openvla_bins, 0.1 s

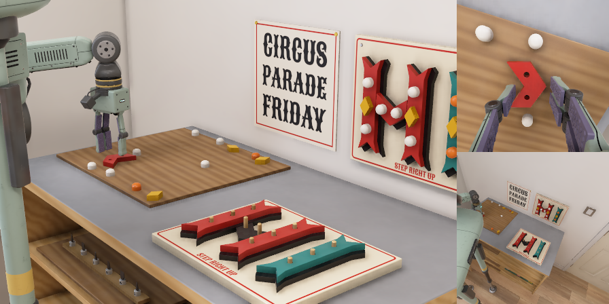R -286 -15 1758, 1 95 30, -80 -17 57, 51. Base. Camera 556, -1 -95 -30

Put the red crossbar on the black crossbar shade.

128 132 129 128 128 128 109 128 128 128
